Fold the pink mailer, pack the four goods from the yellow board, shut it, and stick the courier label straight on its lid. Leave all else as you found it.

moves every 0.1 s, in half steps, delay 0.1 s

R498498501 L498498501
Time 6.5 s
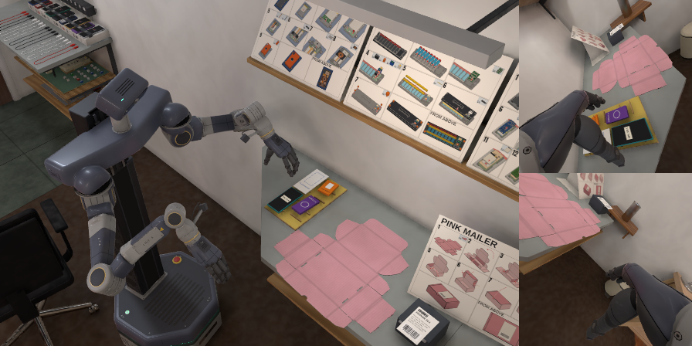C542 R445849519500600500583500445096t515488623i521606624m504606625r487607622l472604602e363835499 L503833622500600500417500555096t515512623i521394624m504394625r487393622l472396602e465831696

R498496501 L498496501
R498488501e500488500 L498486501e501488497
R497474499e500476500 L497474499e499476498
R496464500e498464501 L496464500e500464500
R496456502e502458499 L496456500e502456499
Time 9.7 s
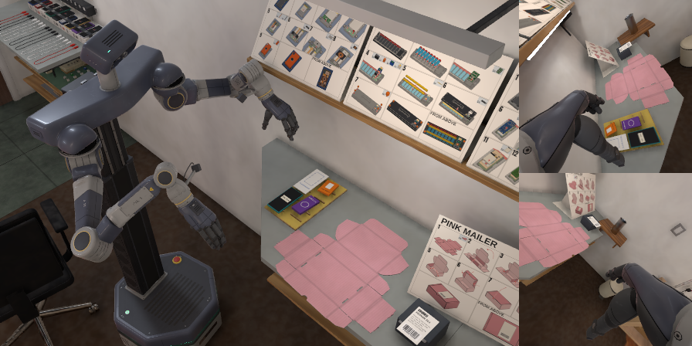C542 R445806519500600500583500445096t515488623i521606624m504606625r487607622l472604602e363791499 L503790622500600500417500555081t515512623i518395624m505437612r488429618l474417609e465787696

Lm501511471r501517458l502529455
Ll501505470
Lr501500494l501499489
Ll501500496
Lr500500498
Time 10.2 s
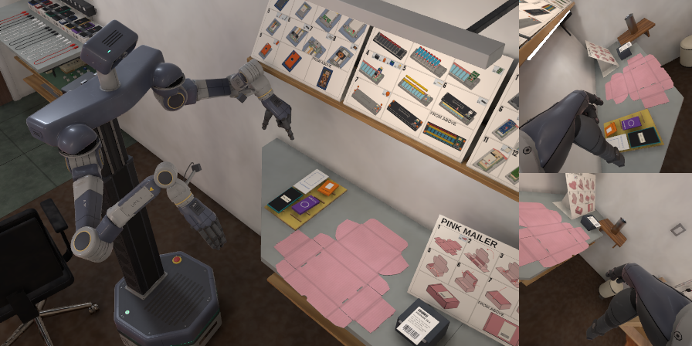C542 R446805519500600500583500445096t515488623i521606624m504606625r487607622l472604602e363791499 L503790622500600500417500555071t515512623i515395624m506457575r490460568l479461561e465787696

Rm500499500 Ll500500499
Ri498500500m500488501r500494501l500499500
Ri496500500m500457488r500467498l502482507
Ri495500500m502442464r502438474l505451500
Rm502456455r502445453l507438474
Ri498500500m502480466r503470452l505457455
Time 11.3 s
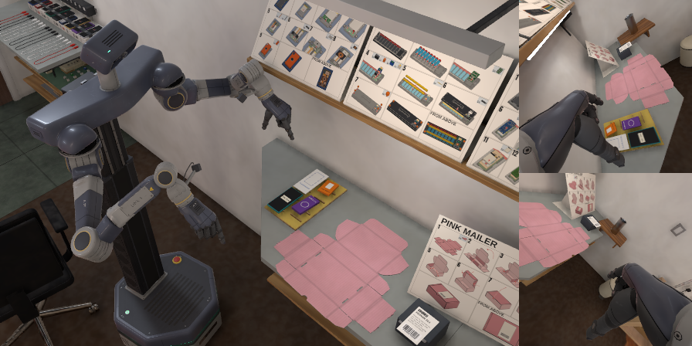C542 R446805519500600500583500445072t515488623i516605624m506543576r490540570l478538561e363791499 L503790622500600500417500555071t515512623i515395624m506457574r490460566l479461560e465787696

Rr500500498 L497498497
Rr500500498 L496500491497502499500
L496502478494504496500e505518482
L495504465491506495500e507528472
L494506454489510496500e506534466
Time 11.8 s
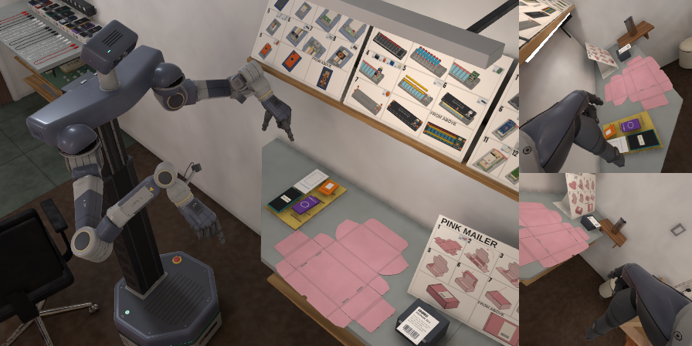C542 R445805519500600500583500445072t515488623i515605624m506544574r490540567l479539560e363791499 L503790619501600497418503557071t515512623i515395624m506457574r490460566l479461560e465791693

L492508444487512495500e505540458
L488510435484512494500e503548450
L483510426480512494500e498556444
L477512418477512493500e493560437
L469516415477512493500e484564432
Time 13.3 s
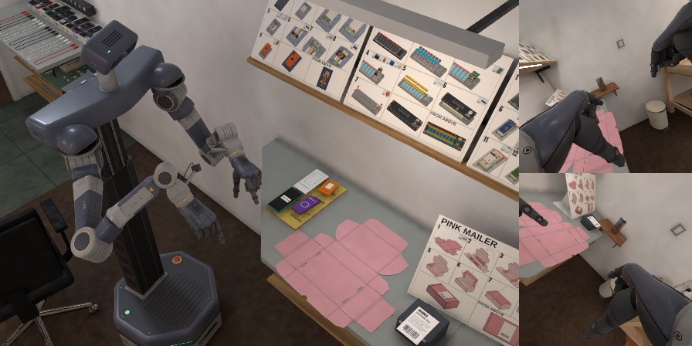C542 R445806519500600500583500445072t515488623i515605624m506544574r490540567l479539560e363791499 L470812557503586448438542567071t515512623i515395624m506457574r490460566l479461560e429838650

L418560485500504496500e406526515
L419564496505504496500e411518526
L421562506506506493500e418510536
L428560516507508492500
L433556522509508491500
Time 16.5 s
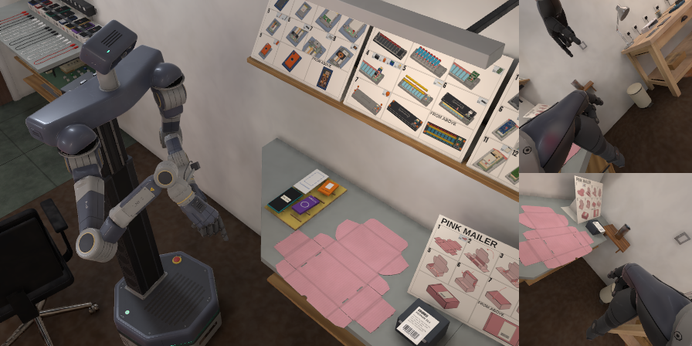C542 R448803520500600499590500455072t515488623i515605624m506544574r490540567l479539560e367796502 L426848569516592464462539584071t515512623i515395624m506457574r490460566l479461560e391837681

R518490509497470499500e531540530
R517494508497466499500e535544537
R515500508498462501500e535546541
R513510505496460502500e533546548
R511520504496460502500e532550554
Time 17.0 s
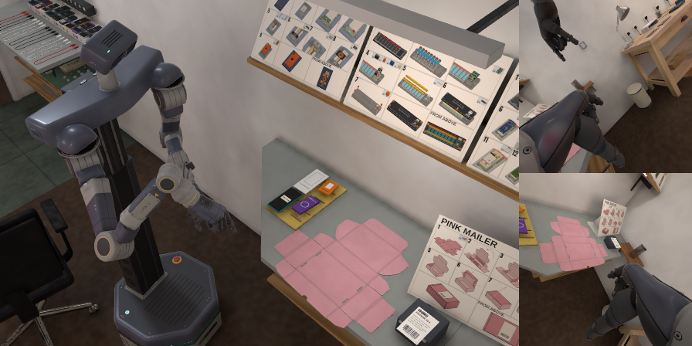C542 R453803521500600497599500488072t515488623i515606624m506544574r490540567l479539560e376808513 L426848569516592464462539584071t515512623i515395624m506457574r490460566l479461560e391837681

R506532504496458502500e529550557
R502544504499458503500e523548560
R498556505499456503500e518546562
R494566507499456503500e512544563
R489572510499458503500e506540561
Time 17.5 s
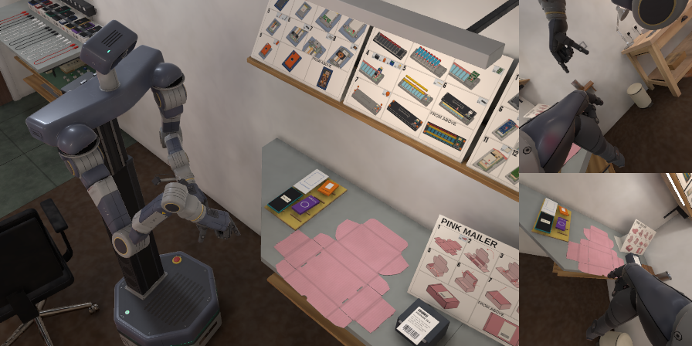C542 R454817522499600497596502528072t515488623i515606624m506544574r490540567l479539560e381821530 L426848569516592464462539584071t515512623i515395624m506457574r490460566l479461560e391837681

R485576511501460502500e503536558
R482578513503460501500e499532555
R478576515502462499500e495526551
R477570517502468499500e492522545
R477562517502472499500e493520536
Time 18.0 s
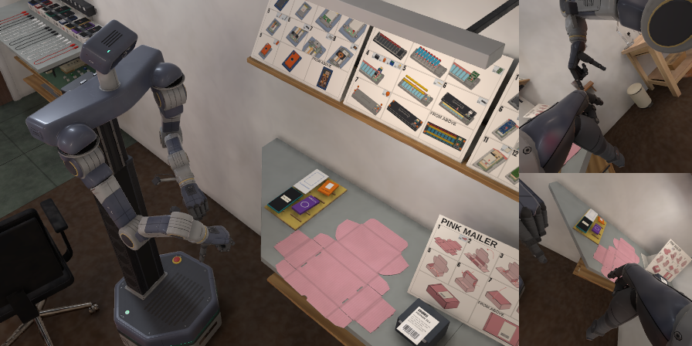C542 R449838526500600499580501560072t515488623i515606624m506544574r490540567l479539560e380830545 L426848569516592464462539584071t515512623i515395624m506457574r490460566l479461560e391837681

R479554516502476499500e494516529
R482542513502482499500e495510522
R486530509500488500500e496506515
R490518507500492500500e498504510
hold
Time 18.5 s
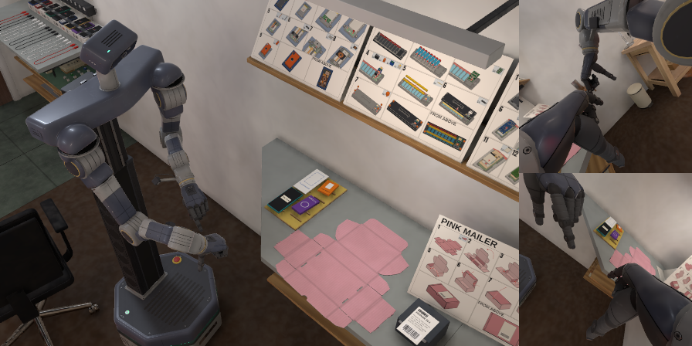C542 R444849529500600500569500572072t515488623i515606624m506544574r490540567l479539560e378833551 L426848569516592464462539584071t515512623i515395624m506457574r490460566l479461560e391837681

hold
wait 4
R497498503
hold
hold
hold
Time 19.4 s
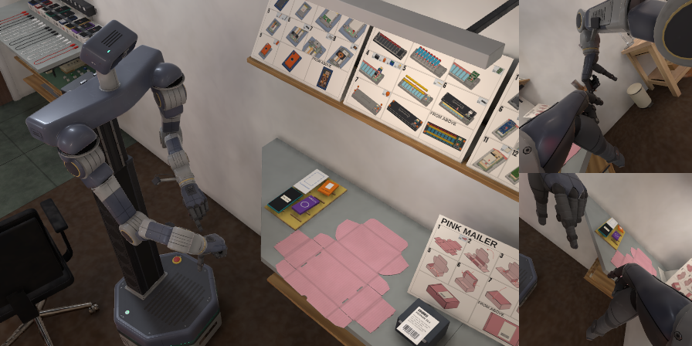C542 R444849529500600500569500572072t515488623i515606624m506544574r490540567l479539560e378833551 L426848569516592464462539584071t515512623i515395624m506457574r490460566l479461560e391837681

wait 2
B501498502
B503494507
B506488513
B509482519
R497500495 B512477524
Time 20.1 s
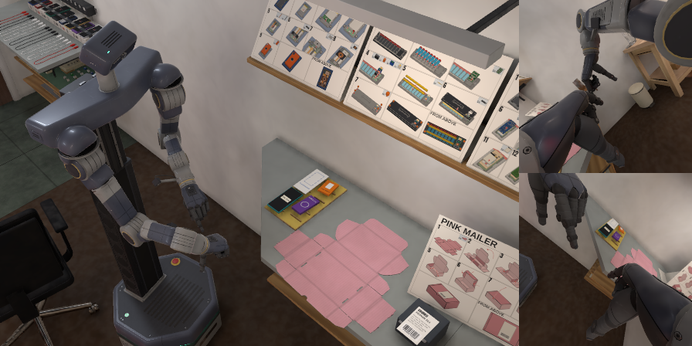C542 R447849528500600500566500575072t515488623i515606624m506544574r490540567l479539560e380833546 L428848567517592465459539582071t515512623i515395624m506457574r490460566l479461560e388837676

L497500497 B515473529
B518468535
B520463540
B522459544
B524456548
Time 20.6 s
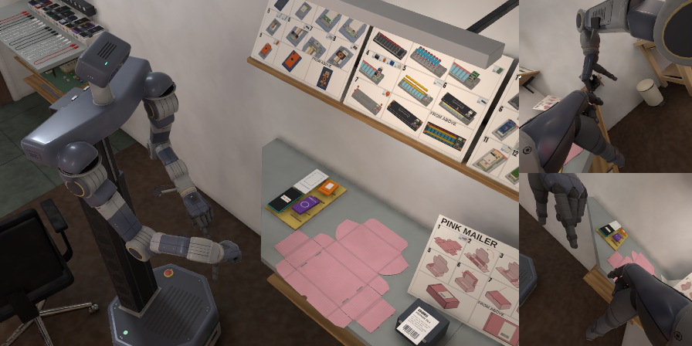C542 R459849519500600500555500583072t515488623i515606624m506544574r490540567l479539560e390833529 L434848556522592467448539576071t515512623i515395624m506457574r490460566l479461560e379837659

B527453553
B529449557
B531446559
B532444562
B533442565
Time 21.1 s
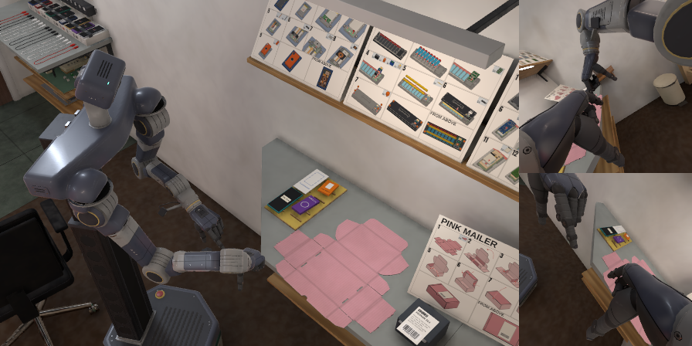C542 R479849511500600500535500594072t515488623i515606624m506544574r490540567l479539560e410833505 L447848541528592473432539562071t515512623i515395624m506457574r490460566l479461560e370837630

B534440566
B536438567
B536438569
B536438569
B536438569
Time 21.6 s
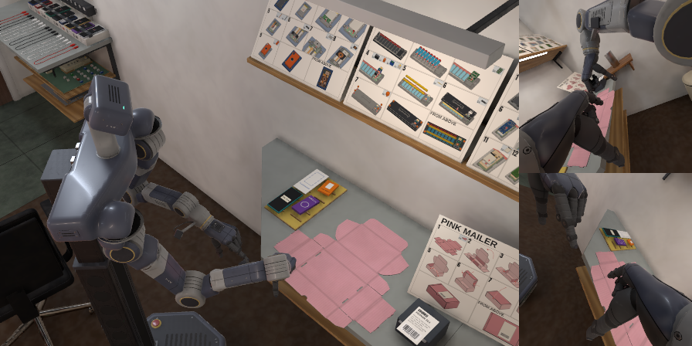C542 R504849506500600500510500600072t515488623i515606624m506544574r490540567l479539560e439833483 L466848527534592482418539543071t515512623i515395624m506457574r490460566l479461560e368837593

B536438568
B535439567
B534441566
B533443564
B532445561
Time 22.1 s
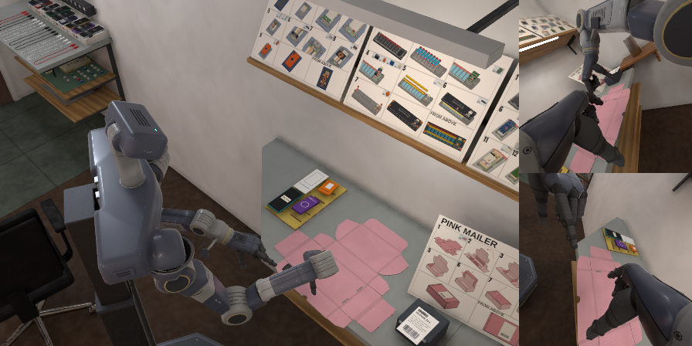C542 R530849509500600500484500599072t515488623i515606624m506544574r490540567l479539560e473833470 L487848519538592491410539520071t515512623i515395624m506457574r490460566l479461560e376837558

B530447558
B528450554
B526454551
B524458547
B521461542
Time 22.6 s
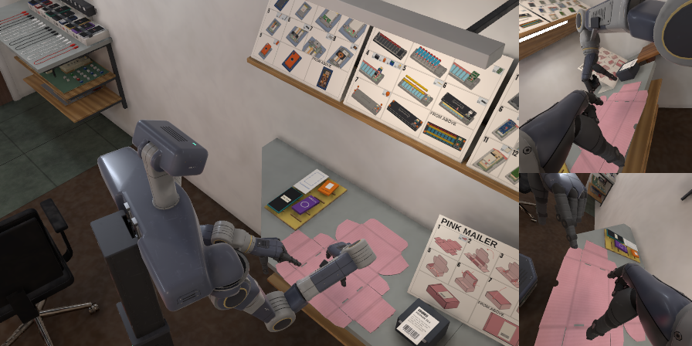C542 R549849516500600500464500593072t515488623i515606624m506544574r490540567l479539560e501833466 L505848517539592499408539501071t515512623i515395624m506457574r490460566l479461560e388837532

B518465537
B516470533
B514475527
B511480521
B507486516
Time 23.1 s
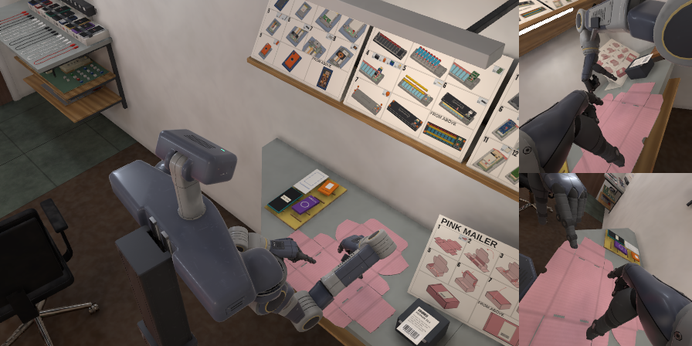C542 R560849521500600500453500588072t515488623i515606624m506544574r490540567l479539560e518833466 L516848517539592504408539490071t515512623i515395624m506457574r490460566l479461560e398837519

B504491511
B502495505
hold
hold
hold
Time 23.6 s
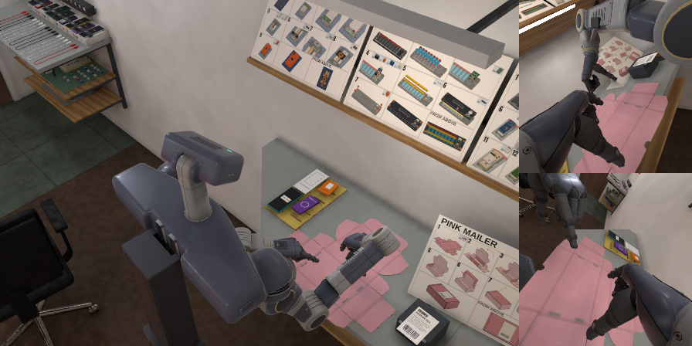C542 R561849522500600500452500587072t515488623i515606624m506544574r490540567l479539560e520833466 L517848517539592504409539489071t515512623i515395624m506457574r490460566l479461560e400837517

hold
hold
hold
hold
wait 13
R500538500 L499508498t500497501i500502501
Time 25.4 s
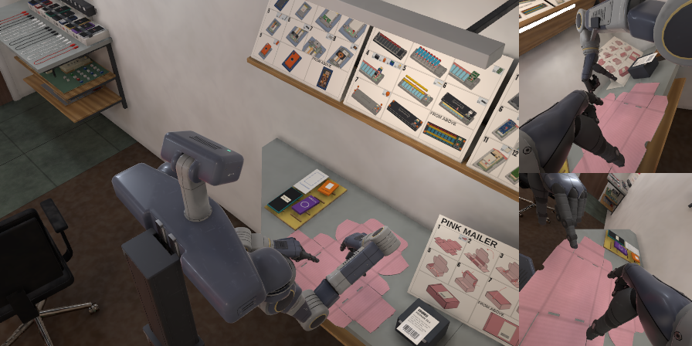C542 R561849523500600500452500587072t515488623i515606624m506544574r490540567l479539560e520833466 L517848517539592504409539489071t515512623i515395624m506457574r490460566l479461560e400837517

R501580502500498500500 L499516498t500496501i500505502
R501594502 L498518501t500496501
R503584501500498500500 L500516500t500496501i500509502l500500499
R500552500 L499518498t500480504i501523503m500500497r500500498l500500498
L499518498t500494500i500503500m501500500r501500500l501500500
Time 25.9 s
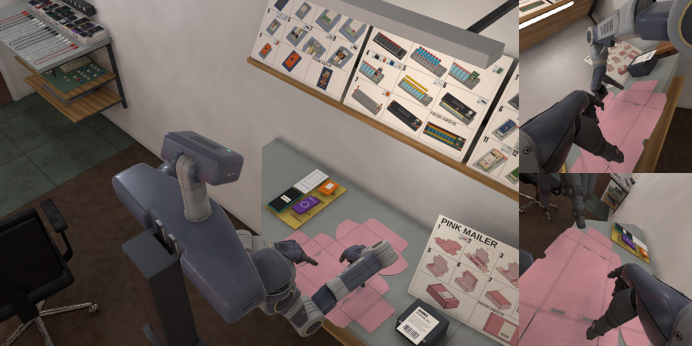C542 R562869523499600499450500587072t515488623i515606624m506544574r490540567l479539560e517836462 L518853518539592504409539489061t515507625i515404626m506457574r490460566l478461559e398836516

L497518499500498500500t500499499i500497498m500500501r500500501
R497498499 L497518499i500493498r500500501l500500501
L499518498t500501499i500500499
L500518500t500497500i500504499
L500518500t500496500i500504498
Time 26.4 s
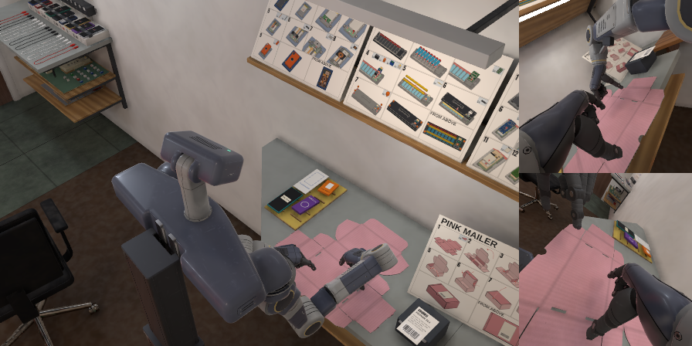C542 R562870523500600500450500587072t515488623i515606624m506544574r490540567l479539560e517836462 L518858517539592505409539488054t515501625i515407625m506457575r490460566l478461560e397836515

L499518498t500496499i500505494
L499518498t500496498
L499516498t500496495i500504493
L499518498t499495493i499503495
L499518498t499496493i499505492
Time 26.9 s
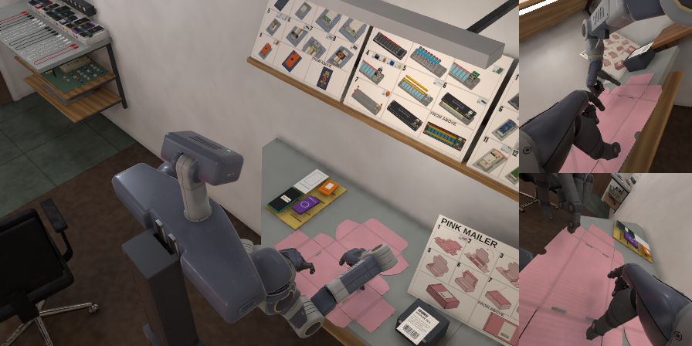C542 R562870523500600500450500587072t515488623i515606624m506544574r490540567l479539560e517836462 L518863517539592505409539488042t516494621i516416618m506457575r490460566l478461560e397836515

L499518498502498499500t500495491i500503494
L497518499t500493496i500503500m500500499
L499518498t501485497i502513498m500500497r500500498l501500498
L500516500t501496495i501503497m501500500r500499500l501500500
L500508500t501491498i502509496m500500499r500500499l500500499
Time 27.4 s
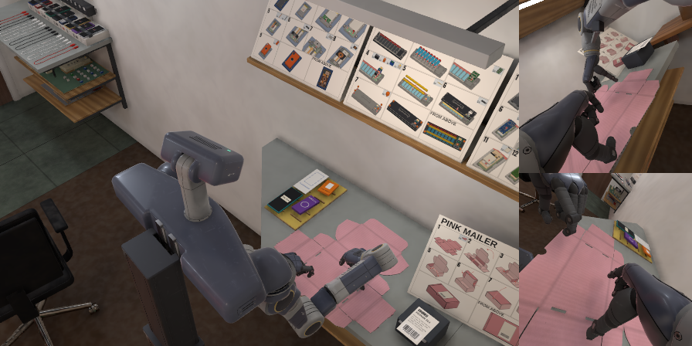C542 R562870523500600500450500587072t515488623i515606624m506544574r490540567l479539560e517836462 L518868517539592506409539487024t515481613i516426612m506457573r490460565l479461559e396835514

Lt502483492i503515489m500500497r500500497l500500498
Lt500504497i500496498m500500501r500500501l500500501
hold
Lm500500502r500500502
Li499495501m500500501
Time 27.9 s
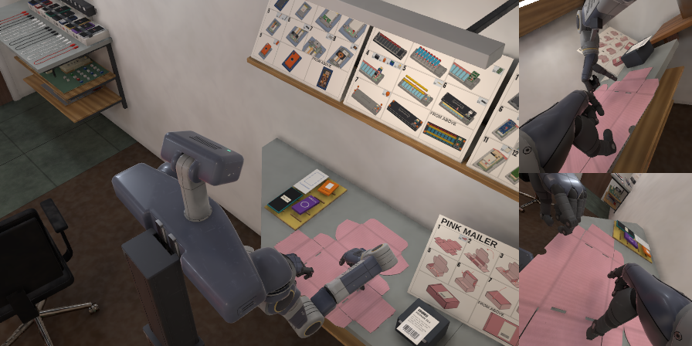C542 R562870523500600500450500587072t515488623i515606624m506544574r490540567l479539560e517836462 L518869517539592506409539487025t516481607i517425607m506457574r490460566l479461560e396835514

R499514498 L497516499
R500542500 L497548499
R499558498 L499552498
R499552498 L499526498
R497542499
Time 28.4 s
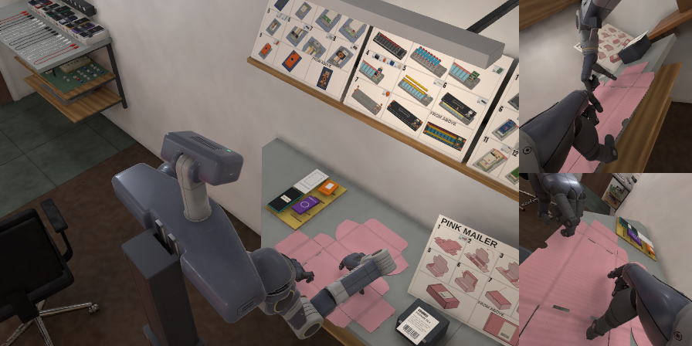C542 R562879523499600500450500587072t515488623i515606624m506544574r490540567l479539560e516836461 L518877517539592506409539487029t516484607i516422608m506457574r490460566l479461560e397835513

R497536499 L497500499
R497538497
Ri499500500
R498538496t500503501
Rt500504502
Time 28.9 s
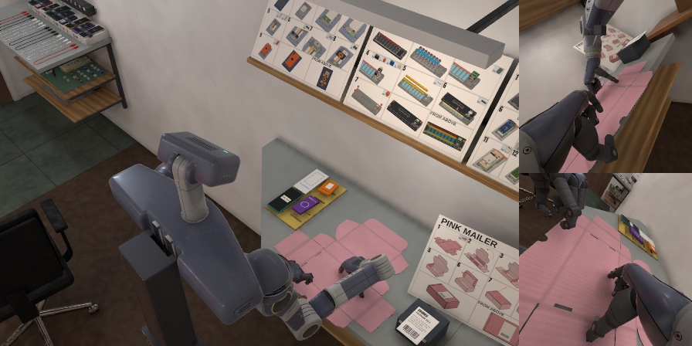C542 R562881524501600501450499587074t515485622i515605624m506544574r490540567l479539560e516836461 L517877517539592506409540487029t516484607i516422608m506457574r490460566l479461560e397835513

hold
Rt499505502
Ri499501500
Rt499506502 L506502504
Rt500506502 L510502507
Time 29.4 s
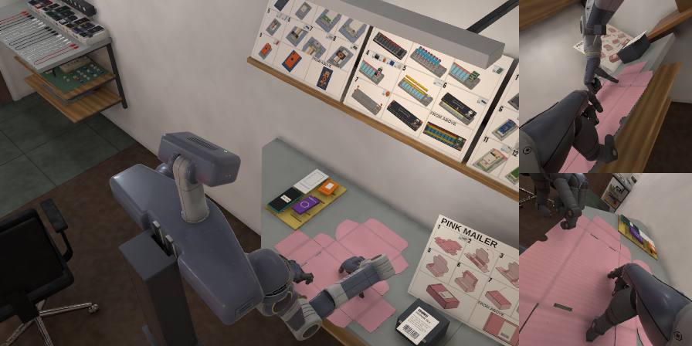C542 R562881524501600501450499587074t515486622i515605624m506544574r490540567l479539560e516836461 L518877517539592506409540487029t516484607i516422608m506457574r490460566l479461560e397835513

Rt500507502 L509502505
hold
Rt500507502
Rt500508502
Rt499508502 L503512503
R498540496t499506502 L504540505
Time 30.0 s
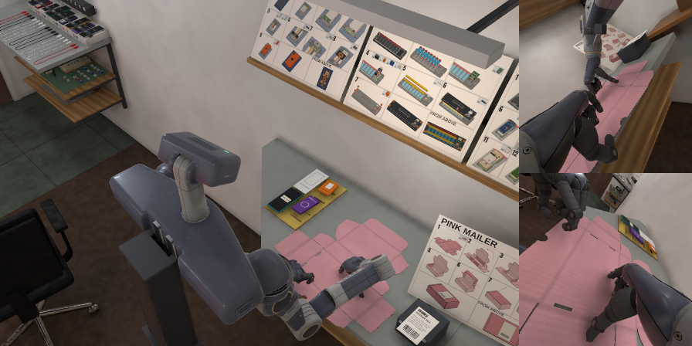C542 R562881524501600502450499587073t515486621i515605624m506544574r490540567l479539560e516836461 L518877517539592506409540487029t516484607i516422608m506457574r490460566l479461560e397836513

Rt499503501 L510554507
Rt498500500 L520536515
Rt498497499i500501500 L524508519499498503500
L518484516498494505500
R498540496 L515466513497492508500
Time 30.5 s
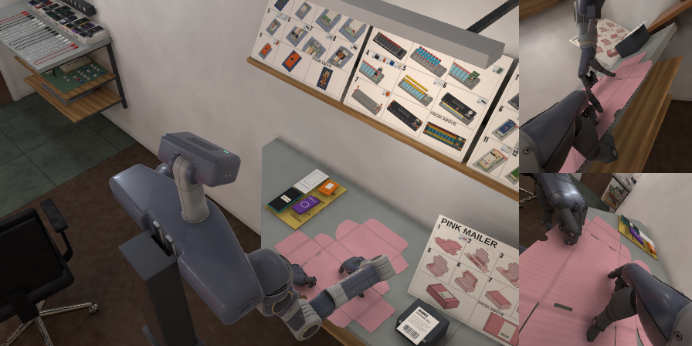C542 R562881524500600502450498587074t515486621i515605624m506544574r490540567l479539560e516836461 L521885520538592506409538486029t516484607i516422608m506457574r490460566l479461560e402838514

L519454518499488512500
L527448525497484512500
L538450533497482512500t498498499
L547458540498482510500
L552474546499482507500t498497499
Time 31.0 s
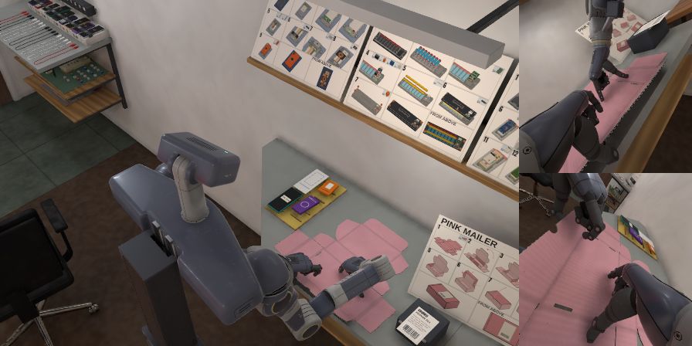C542 R562881524500600503450498587074t515485621i515605624m506544574r490540567l479539560e516836461 L526873525528596508408529473031t517486608i516422608m506457574r490460566l479461560e413841518

L554492550498482505500
L555508552499482503500t498497499
L551522547500482500500
L541532541500484500500
L532538531500490500500t498498499
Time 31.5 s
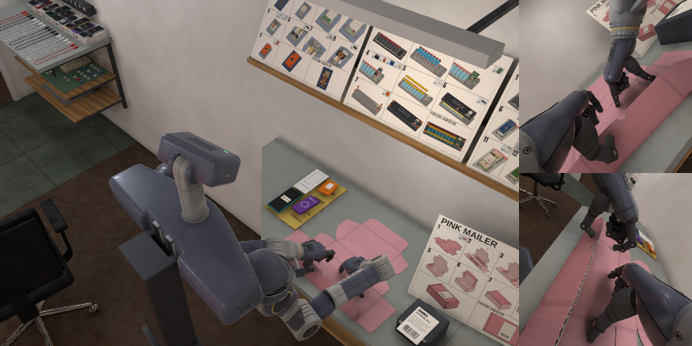C542 R562881524500600503450498587074t515485621i515605624m506544574r490540567l479539560e516836461 L538874537524597511413526457029t516484607i516422608m506457574r490460566l479461560e427842524

L524546522
Ri503501500 L517552517501498502500
Ri505500501 L511550515
Rt503499500i507499501 Lt501502501
Rt504499500i508498501 Lt502503501
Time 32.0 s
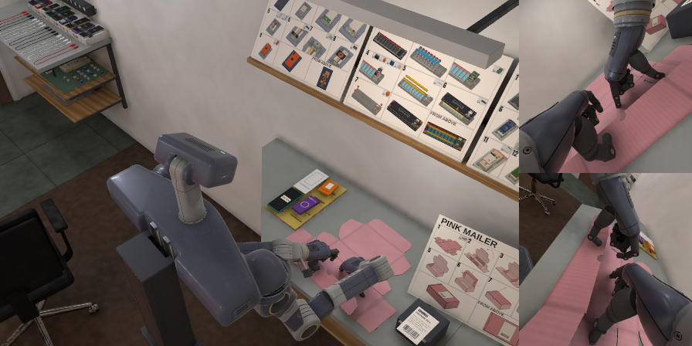C542 R561882524502600502451499587076t511484620i511608622m506544574r490540567l479539560e516836461 L541876538523597512415526455026t513480605i516422608m506457574r490460566l479461560e430842525

Rt505500501i508498502 Lt503504502
Rt505500501i508499502 Lt503504502
Ri508499501 L510536517500500500500t503505502
Rt505500500i508498501 L509512514500504500500t504505502
Rt505500500i508497502 L501494506502506499500t503505502
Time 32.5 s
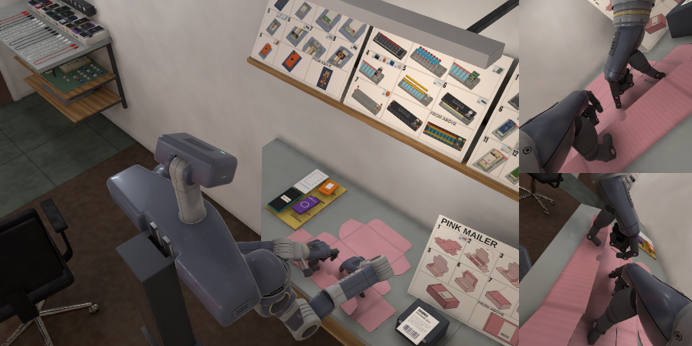C542 R562881524501600503451498587077t514484620i514608623m506544574r490540567l479539560e516836461 L541876539522597511414525455028t515483606i516422608m506457574r490460566l479461560e430842526

Ri507496502 L485482492t502503501
L471478480
Rt500500501i503495502 L469486475
Rt499500501 L473496480t499499500
Ri502494502 L482502484
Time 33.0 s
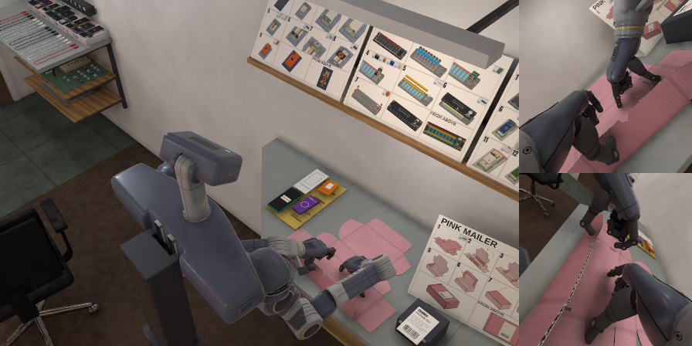C542 R563881525501600503451498587077t517483620i517608623m506544574r490540567l479539560e516836461 L535871535523597511413526458032t518487608i516422608m506457574r490460566l479461560e423842523

Rt500501500 L488502488t498498500
Rt500501500i503494502 L490504489t498498499
Rt500501500i503493502 L489504490
Rt499501501i502491503 L489500490t499499499
Ri502490503 L484486494500504500500
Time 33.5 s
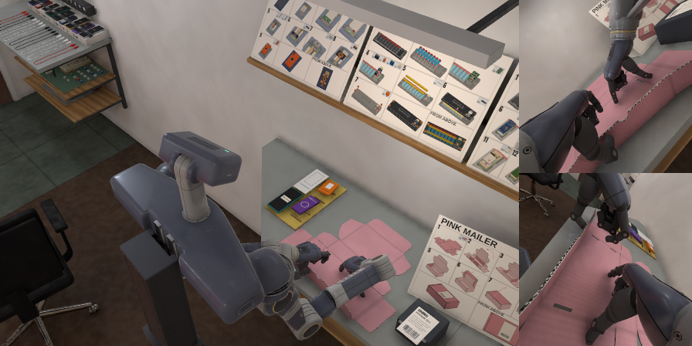C542 R562881525500600503451498587077t516483620i516607623m506544574r490540567l479539560e516836461 L531871532523597512413526458030t516484607i516422608m506457574r490460566l479461560e419842521

Ri502488504 L475460507501514497500
Ri503487504 L467448520500524496500t499504505i499495506
Rt499502500i503486504 L463464530499530494500
Ri503485504 L462482537501532493500t500505506i500495507
L461486540503534492500t500504506i500497506
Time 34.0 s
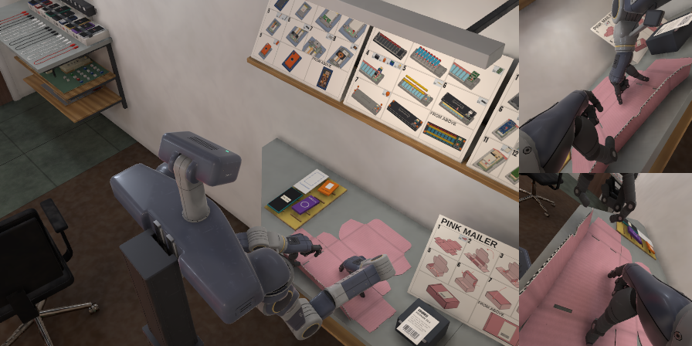C542 R562881525500600503451498587078t515482620i515606623m506544574r490540567l479539560e516836461 L523862535528596507409529472034t515487611i515418613m506457574r490460566l479461560e410840516

L463486539503534492500t500504506i500495508
L465488538500534491500t500505507
L470490531501530493500
L487492515502518495500
hold
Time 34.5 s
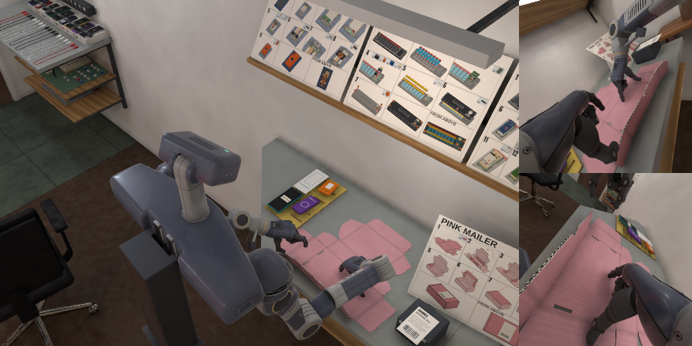C542 R562881525500600504451497587077t515482619i515606623m506544574r490540567l479539560e516836461 L512858546538593499407538503045t515494621i515412622m506457574r490460566l479461560e406839511

L504502500
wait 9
Rt499502501
hold
hold
hold
hold
hold
hold
hold
Ri504485504 L505556502
L510602507500502500500
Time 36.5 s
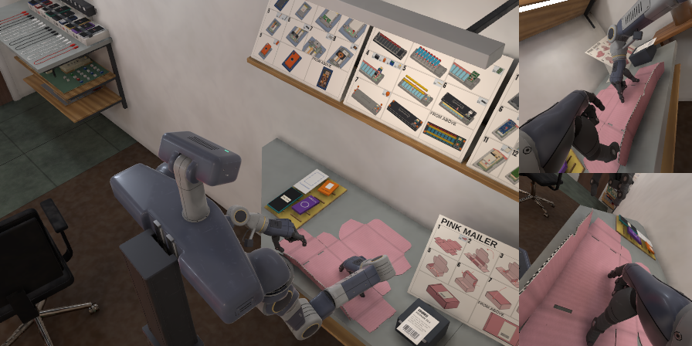C542 R562881525500600504451497587077t515483619i515606623m506544574r490540567l479539560e516836461 L513859546538592499408538504045t515494621i515412622m506457574r490460566l479461560e405838511

L527576525501510502500
L549524543500522504500
Rt499502501 L567504531501542506500t499500500
L575502505503558507500
L571502478503566507500
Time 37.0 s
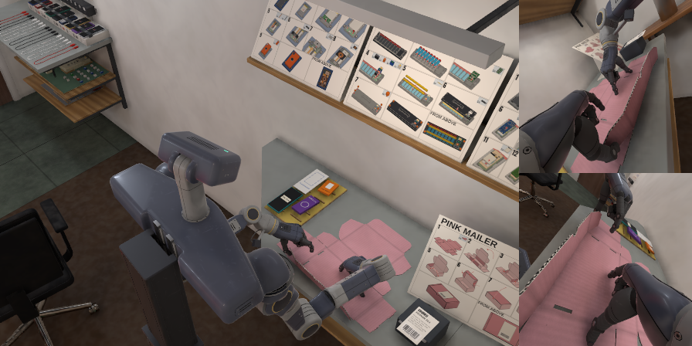C542 R562881525500600504451497587077t515483619i515606623m506544574r490540567l479539560e516836461 L524872552534594490410535526046t515495621i515412622m506457574r490460566l479461560e429843521

L561504456503564507500
L545508440503554507500t499499500
L529510429504544505500
L509514425504526505500
Rt498502502 L497516437504510505500t501498499i500503496
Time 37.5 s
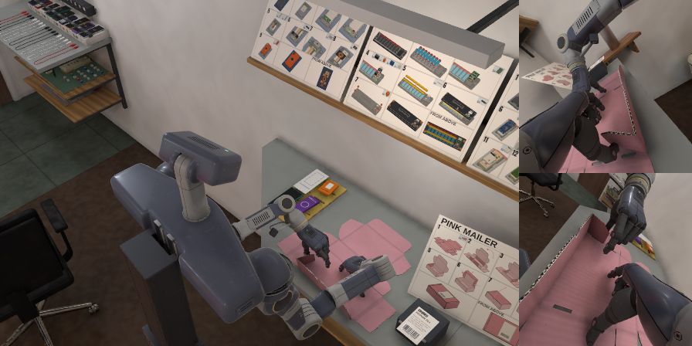C542 R562881525500600504451497587077t515483619i516606624m506544574r490540567l479539560e516836461 L535874537520596480433528569045t513495621i515412622m506457574r490460566l479461560e445840529

L498508492500500500500t502492499i501507500m500500499l500500499
L504498551497492497500t502484497i501515499m500500497r500500497l500500497
Rt498502501 L500492571494482496500t503473494i502524496l501500497
Ri503486504 L491488561497476497500t503474493i503526493m500500497r500500497
L489468543499480498500t503477492i503522492m500500497r500500497l501499497
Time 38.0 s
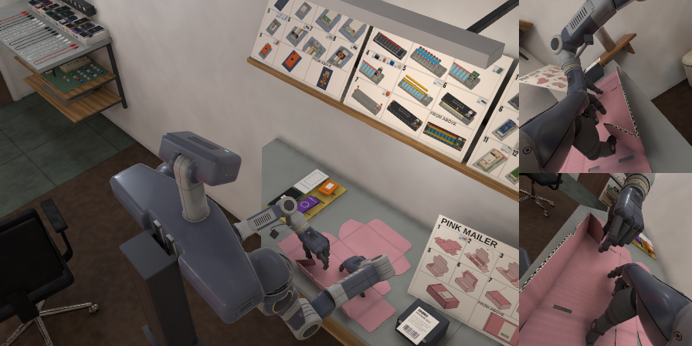C542 R562881525500600503451497587078t515482620i516606624m506544574r490540567l479539560e516836461 L534874542522595480429530564014t516474617i517433618m506457572r490460563l479461557e444840529

L491448528499486498500t500513498i499487497m500500503r500500502l500500502
L506446541499484498500t499520495i498478495m500500502r500499503l500500502
L523458564498482501500t497520495i498479494m500500504l500500502
L543478588498480501500t498509496r500500502l500500502e554480530
L555498600499480498500t499503498
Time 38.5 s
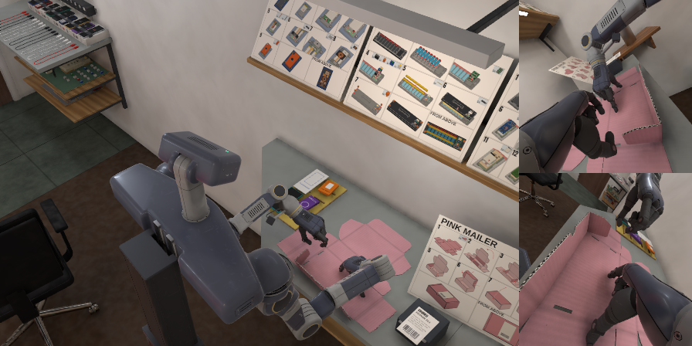C542 R562881525500600503451497587078t514482620i515606624m506544574r490540567l479539560e516836461 L536862556527595483420532550026t515482609i517424609m506457573r490459565l479461558e450838533

L553516601499482498500
Rt498503501 L544532594500484500500t501501499
L521560565502490499500
L503580534
L497584512502498499500
